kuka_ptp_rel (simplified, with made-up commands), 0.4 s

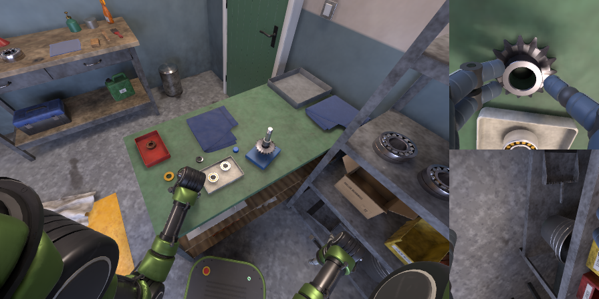R joints 41 -20 105 0 -100 0, 288 -399 722, 32 -27 -91, 68 -60 42, 126, tips 0 -75 146, 12 74 147, -12 74 147. L joints -11 -12 120 -32 -83 -128, 421 211 857, 0 0 -100, 72 69 0, 37, tips 0 27 145, 12 -26 146, -12 -28 146. Torso joints 646. Base. Camera 104 11 1642, 58 9 -81, 15 -99 0

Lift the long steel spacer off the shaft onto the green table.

L: PTP_REL {A1 -4.40, A2 8.76, A3 3.76, A4 -1.58, A5 -12.13, A6 -4.14}
L: GRIP(47.6)
L: SET_thumb({thumb_x 0.0, thumb_y 4.0, thumb_z 1.0})
L: SET_index({index_x 0.0, index_y -3.9, index_z 1.1})
L: SET_middle({middle_x 0.0, middle_y -1.7, middle_z 0.0})
